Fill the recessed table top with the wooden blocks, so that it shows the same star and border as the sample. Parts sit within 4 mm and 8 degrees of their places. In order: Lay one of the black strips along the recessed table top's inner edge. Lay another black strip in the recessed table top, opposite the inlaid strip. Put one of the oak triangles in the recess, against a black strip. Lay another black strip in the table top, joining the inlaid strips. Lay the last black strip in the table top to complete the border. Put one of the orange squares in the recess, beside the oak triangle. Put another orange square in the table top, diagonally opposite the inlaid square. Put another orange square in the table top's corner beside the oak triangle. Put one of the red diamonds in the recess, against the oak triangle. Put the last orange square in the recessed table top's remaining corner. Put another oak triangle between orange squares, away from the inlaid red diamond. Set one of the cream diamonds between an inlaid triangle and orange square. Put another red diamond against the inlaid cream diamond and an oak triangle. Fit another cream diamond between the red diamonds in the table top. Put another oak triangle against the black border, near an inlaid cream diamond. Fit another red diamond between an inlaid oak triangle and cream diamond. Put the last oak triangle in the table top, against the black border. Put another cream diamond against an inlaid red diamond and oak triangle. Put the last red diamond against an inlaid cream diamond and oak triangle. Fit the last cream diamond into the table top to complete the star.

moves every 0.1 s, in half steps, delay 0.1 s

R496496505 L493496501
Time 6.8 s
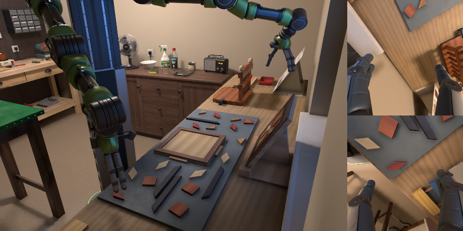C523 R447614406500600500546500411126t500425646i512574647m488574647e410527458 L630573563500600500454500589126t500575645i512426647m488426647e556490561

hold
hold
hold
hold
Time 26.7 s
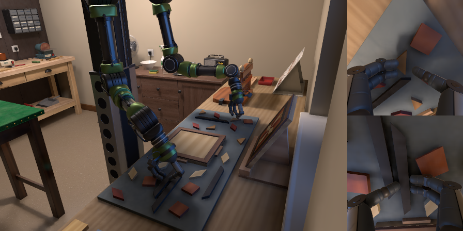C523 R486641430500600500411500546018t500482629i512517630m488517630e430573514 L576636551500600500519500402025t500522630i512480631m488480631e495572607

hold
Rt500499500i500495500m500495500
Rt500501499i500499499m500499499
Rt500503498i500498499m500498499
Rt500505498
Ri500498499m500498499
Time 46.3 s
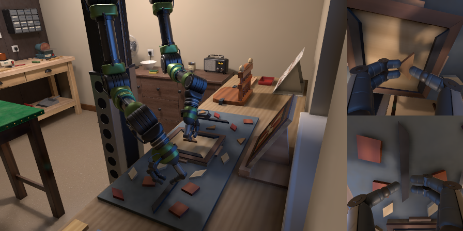C523 R488634416500600501409500541018t500482630i512517630m488517631e436571502 L510630482500600501459501409015t500516629i512484631m488484630e492566580

R497508497 L473516476
L486512487
R499500502 L493508495500502500500
hold
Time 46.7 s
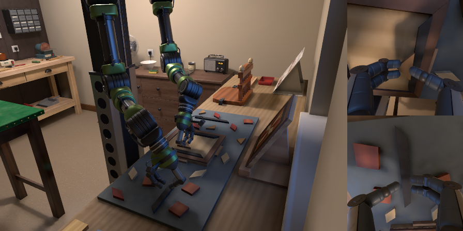C523 R487636414501600500411501545018t500482630i512517630m488517631e436571501 L505633476500600500455500411015t500516629i512484631m488484630e492564575

hold
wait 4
R500498504 L500498504
hold
hold
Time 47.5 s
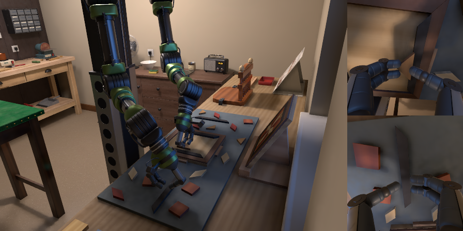C523 R487636414501600500411501545018t500482630i512517630m488517631e436571501 L505633476500600500454500411015t500516629i512484631m488484630e492564574

hold
R497504503499502502500 L498502506
R496510505 L497506507498502499500
R496516505 L498510506
R497518503500502500500 L498512504
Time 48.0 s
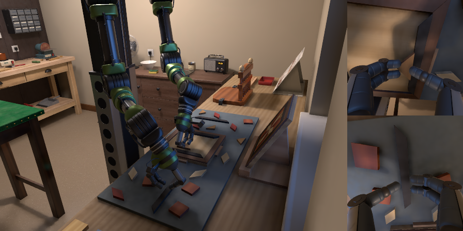C523 R487637414500600500411500545018t500482630i512517630m488517631e436571501 L505634476500600500454500411015t500516629i512484631m488484630e492564575

R497518503 L497512501
R497514501 L497510501
R499510502 L498506499
Rt500504500i500496500m500496500 Lt500497498i500501500m500501500
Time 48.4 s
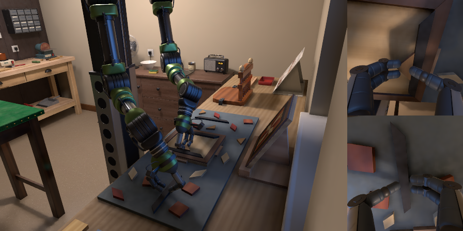C523 R487640415500600500411500546018t500482630i512517630m488517631e436571501 L504636477500600500453500411015t500516629i512484631m488484630e492564575

Rt500505500i500495500m500495500 L497500501t500499499
Rt500503500m500495500 Lt500501500i500499500m500499500
Ri500499500m500499500 Lt500503501i500498500m500498500
Rt500502498m500498498 Li500497500m500497500
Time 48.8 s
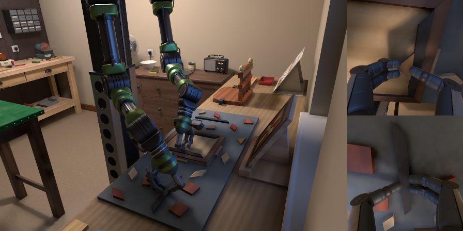C523 R487641415500600500411500546012t500485630i512514631m488515631e436571501 L504637476500600500453500411015t500516628i512484631m488484631e492564574

Rt500504497i500498498m500498498
Rt500503498
Rt500503499i500497499m500497499 Lt500502500
hold
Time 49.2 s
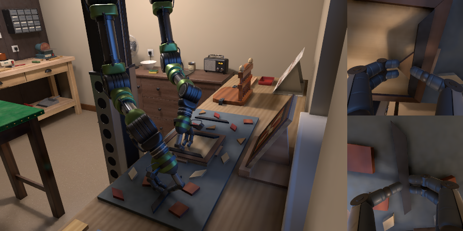C523 R487641415500600500411500546010t500487628i512514630m488514630e436571501 L504637476500600500453500411020t500518629i512481631m488481631e492564574

Lt500502500
R499496502 L501498503
L501496503t500502501
R499494502 L499494502
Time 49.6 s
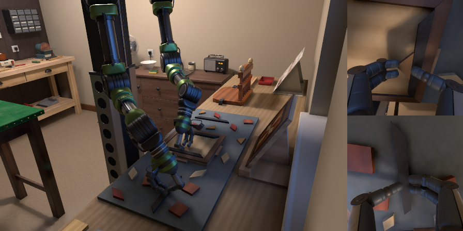C523 R487641415500600500411500546010t500487628i512514631m488514631e436571501 L504637476500600500453500411021t500519629i512481631m488481631e492564574

R499492502 L499488502t500500501
R498488504 L500482504
R498478504 L502474510500508500500
R498468504500498500500 L507468518500518500500i500501500m500501500
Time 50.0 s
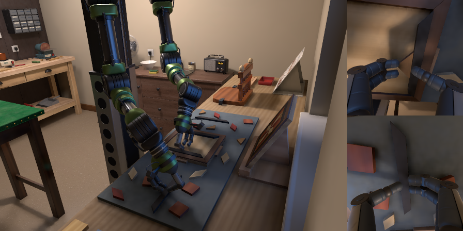C523 R487640415500600500411500546010t500486629i512513631m488513631e436571501 L504635476500600500453500411022t500520630i512481631m488481631e492564575

R502452505500490500500 L514474534500536500500t500497499i500502499m500502499
R504444511500480500500 L522486551500552500500t500499500i500501500m500501500
R510450517500458500500 L528494562500566500500t500497499i500502499m500502499
R515464526500438500500 L532498568500574500500t500499500i500501500m500501500
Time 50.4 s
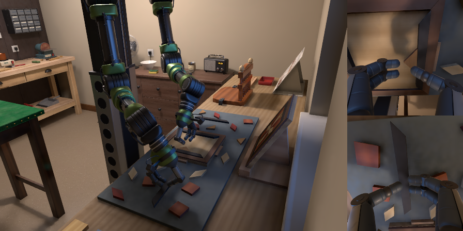C523 R487635415500600500410500544010t500486629i512513631m488513631e436571502 L506631479501600500443500418020t500519629i512482631m488482631e493565577

R519480532500420500500 L533498571500576500500
R523490534500410500500 L532500573500578500500t500501500
R524496536500406500500t500504498 L532498573498578499500
R524496536501404498500 L534498573494580498500
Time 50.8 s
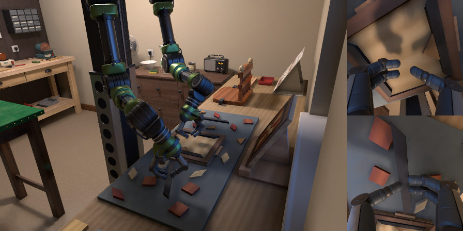C523 R490629420499600499400499503010t500486629i512513631m488513631e437571499 L512631492501600499412500453018t500518629i512483631m488483630e495566581

R523496538501404498500 L533498575490580493500
R523494538496404498500 L533496575483578488500
R522490540491404496500 L530496576478578480500
R522486540485406494500 L530492576472578473500
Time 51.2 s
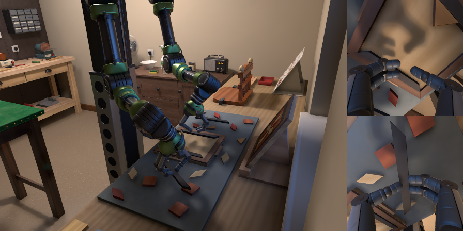C523 R494629425500600498414499449010t500487629i512514631m488514631e440570495 L518631504503600492400502497018t500519629i512483631m488483630e496568586

R521480542478406491500 L530490578467576464500
R519476541469406487500 L530490578468576458500
R519472541459406484500 L530490578478574456500
R519470541450406485500 L529490575488572456500
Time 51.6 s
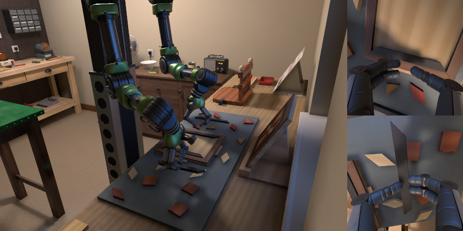C523 R498627431509599488452494412010t500487629i512514631m488514631e440570497 L523630515513595471410523538018t500519629i512483631m488483630e489572600

R519476541448408489500 L531492574501570457500
R522484540450410496500 L532494573510570456500
R522494540456410505500 L532498573518568458500
R523504538461412514500 L531500570524568460500
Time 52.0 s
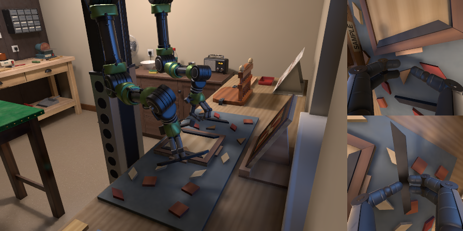C523 R501623437527591470502468405010t500487629i512514631m488514631e436572507 L529628528521589461441544568018t500519629i512483631m488483630e483573611

R521512537465414520500 L531504570531568468500
R521516537468414523500 L534506569537570475500
R521510537467416525500 L534508569544570484500
R521500537467416525500 L534508569548572490500
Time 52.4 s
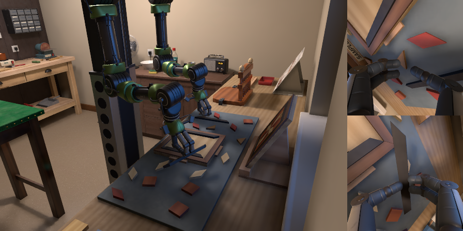C523 R505624443535587466549452427010t500487629i512514631m488514631e434572511 L535629539524591465482539590018t500519629i512483631m488483630e480573617

R521488537469416526500 L533510564548570499500
R522482535472414529500 L531514559547566507500
R524484536475414533500 L526520550540556513500
R524490534480414537500 L522526540534546517500
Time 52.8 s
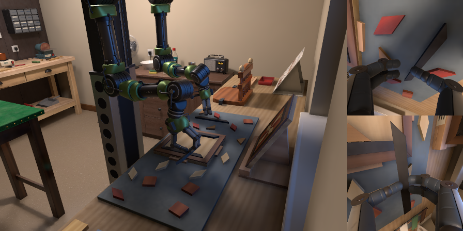C523 R509623449538587469583453469010t500487629i512514631m488514631e434572513 L540631550515597482522514597018t500519629i512483631m488483630e481573615

R524500534486414542500 L516526529525532517500
R524508534495412548500 L510524517518522514500
R524516534502410551500 L504518511511512509500
R524522534508408551500 L502512505507506505500
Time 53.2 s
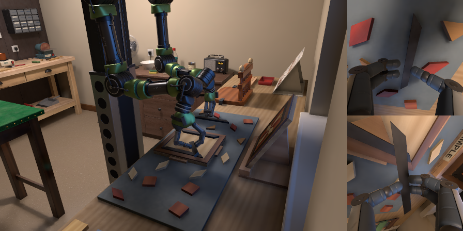C523 R513623454532592476595470512010t500487629i512514631m488514631e437572511 L543634556504600495541503591018t500519629i512483631m488483630e483573611

R524524534510406548500
R524522534509406541500
R524516534508404532500
R524512534505404524500 L497498501500500500500
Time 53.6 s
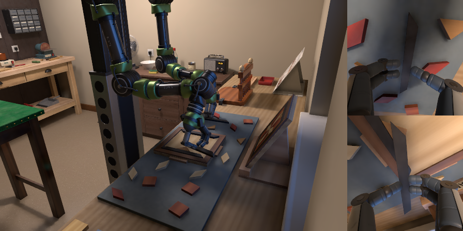C523 R517627461510599494576496565010t500487629i512514631m488514631e445571509 L544637557500600499544500590018t500519629i512483631m488483630e484573610

R522508535503404514500
R519504537501404509500
R519500537500404504500
R521498533500410500500
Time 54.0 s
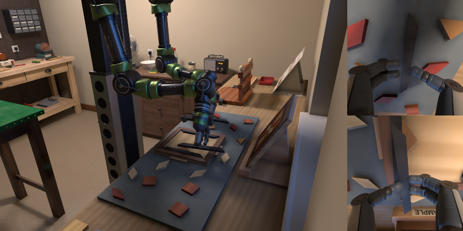C523 R521629466500600500530500595010t500487629i512514631m488514631e444571511 L544637557500600499544500590018t500519629i512483631m488483630e484573610

R514498523500436500500
hold
hold
R501500503501496498500
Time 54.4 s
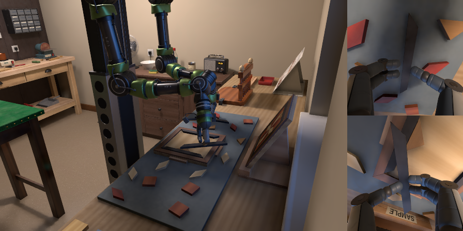C523 R524629470499600500491500600010t500487629i512514631m488514631e440572513 L543636557500600499544500590018t500519629i512483631m488483630e484573610

R499500502
hold
R497498501
hold
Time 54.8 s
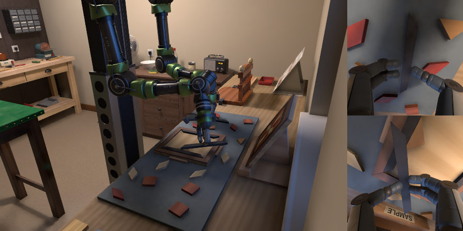C523 R524629471500600500488500599010t500487629i512514631m488514631e439572513 L544637557500600499544500590018t500519629i512483631m488483630e484573610

L497500501
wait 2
R504500511500470500500 L497500501
R512500523500438500500
R519498532500416500500
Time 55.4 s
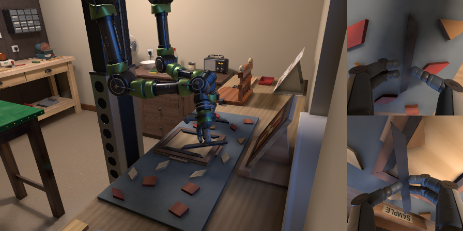C523 R525629471500600500480500598010t500487629i512514631m488514631e439572513 L543637557500600499544500590018t500519629i512483631m488483630e484573610

R520498535500408500500
R520498535501410498500t500504497i500498499m500498500
R520502530499416497500
R518508525499428497500
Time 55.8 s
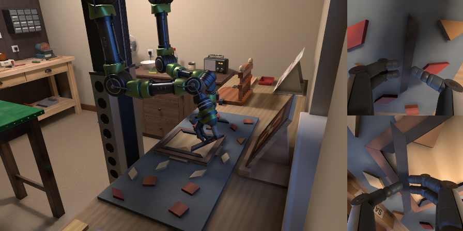C523 R528629477499600500434499575010t500487628i512514631m488514631e435572514 L543637557500600499544500590018t500519629i512483631m488483630e484573610

R513514521499442497500
R509518515501460498500
R504518511501474498500
R502514505
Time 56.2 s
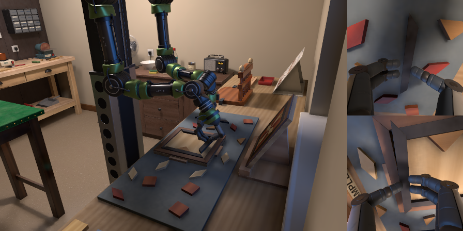C523 R531632480500600500414500551010t500487628i512514631m488514632e433573515 L543637557500600499544500590018t500519629i512483631m488483630e484573610

R498508504500494500500
hold
hold
hold
R502500505503498497500 L499500502500502500500
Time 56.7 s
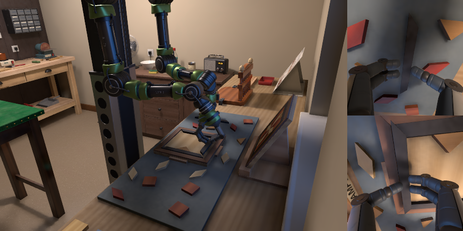C523 R531634481500600500412500547010t500487628i512514631m488514632e433573515 L543637557500600499544500590018t500519629i512483631m488483630e484573610

R505502509506498496500 L502500501502502501500
R505508509509498495500 L504500502
R502510505 L502500501
R497508497505500498500
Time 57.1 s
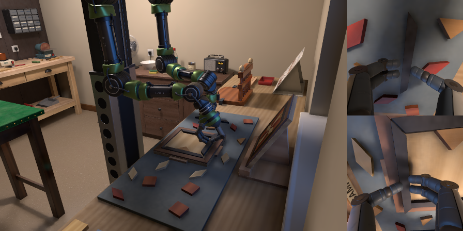C523 R532634482501600503411500546010t500487628i512514631m488514632e433573515 L544637557500600500545500589018t500519629i512483631m488483630e485573610

R495506491t500503499m500497498
R494506493498500499500 L501502503500502500500
R495506496495498502500 L503508503
R498508499492500503500 L503514503
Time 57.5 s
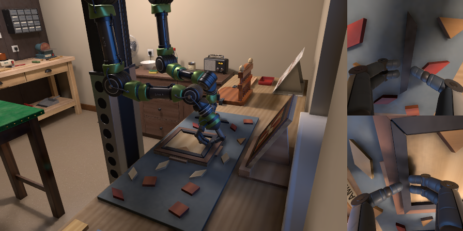C523 R532636481502600505411500546010t500487628i512514631m488514631e433573515 L544637557500600500545500589018t500519629i512483631m488483630e485573610

R499508502 L501516503
R501506503495500502500 L499516502
R501504503 L499514502
R501502503 L497510501
